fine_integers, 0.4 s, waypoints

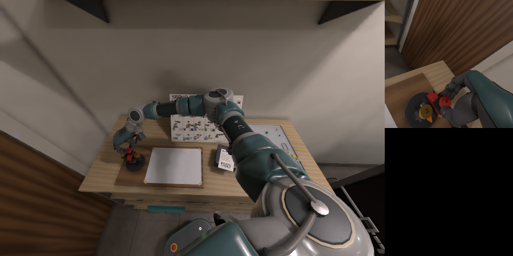R 561 79 150, 1 7 -100, 9 99 7, 18, tips 14 31 124, 24 64 125, 7 64 125, -9 40 59, -21 40 53. Base. Head -29 50. Camera 122 -41 705, 56 -31 -77, -49 -87 0
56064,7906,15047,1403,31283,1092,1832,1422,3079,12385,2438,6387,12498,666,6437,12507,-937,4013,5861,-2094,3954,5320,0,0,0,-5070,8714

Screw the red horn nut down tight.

55966,7960,14904,7864,30234,1107,360,1713,4390,11997,2263,5807,12336,567,5627,12202,-994,4174,5639,-2127,4120,5130,2,1,-3,-5058,8721
